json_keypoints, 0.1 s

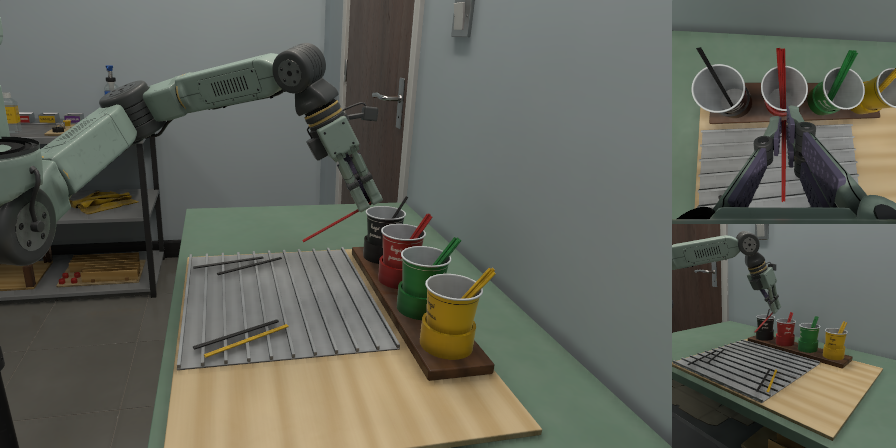R 775 101 188, 48 -12 -87, -3 -99 12, 6. Base. Camera 539 -736 455, 20 92 -35, 98 -20 4
{"arm": {"points": [717.4, 115.1, 292.2, 775.4, 113.7, 186.4, 774.6, 87.7, 189.5]}, "base": [0.0, 0.0, 0.000]}

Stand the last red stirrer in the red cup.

{"arm": {"points": [746.5, 106.5, 313.9, 821.9, 113.6, 219.8, 822.1, 85.9, 222.0]}, "base": [0.0, 0.1, 0.000]}
